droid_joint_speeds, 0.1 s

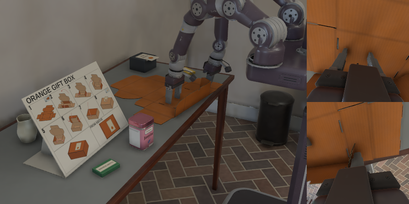R joints -8 42 43 96 -1 -13 17, 402 -141 817, 21 3 -98, -13 -99 -6, 0. L joints -18 63 25 68 -3 19 13, 500 49 796, 9 -1 -100, -13 -99 0, 63. Torso joints 786. Base. Camera -266 1573 1579, 45 -78 -43, -87 -50 0

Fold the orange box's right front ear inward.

[-0.30, 0.48, -0.93, 0.13, 0.35, 0.60, 0.01, 1.00, 0.00, 0.00, 0.00, 0.00, 0.00, 0.00, 0.01, 0.32, 0.000, 0.000, 0.000, 0.00]
